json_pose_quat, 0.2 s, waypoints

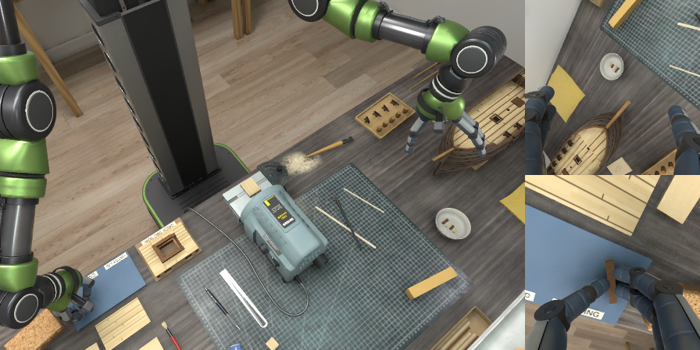R 397 -493 22, 4 -7 -100, 50 -87 8, 3, tips 0 -12 144, 12 9 146, -12 8 146. L 657 353 253, 45 12 -88, -75 -49 -45, 126, tips 0 75 145, 12 -74 147, -12 -74 147. Base. Camera 809 -265 934, -42 31 -85, 59 81 0
{"right": {"position": [0.397, -0.493, 0.022], "rotation": [0.038, 0.966, 0.257, 0.011], "gripper": 0.003, "thumb": [0.000, -0.012, 0.144], "index": [0.012, 0.009, 0.146], "middle": [-0.012, 0.008, 0.146]}, "left": {"position": [0.657, 0.353, 0.253], "rotation": [0.170, -0.845, 0.477, -0.173], "gripper": 0.126, "thumb": [0.000, 0.075, 0.145], "index": [0.012, -0.074, 0.147], "middle": [-0.012, -0.074, 0.147]}, "base": [0.000, 0.000, 0.000]}

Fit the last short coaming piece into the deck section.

{"right": {"position": [0.397, -0.491, 0.036], "gripper": 0.000, "thumb": [0.000, 0.006, 0.136], "index": [0.012, -0.007, 0.139], "middle": [-0.012, -0.008, 0.138]}, "left": {"position": [0.658, 0.353, 0.253]}}
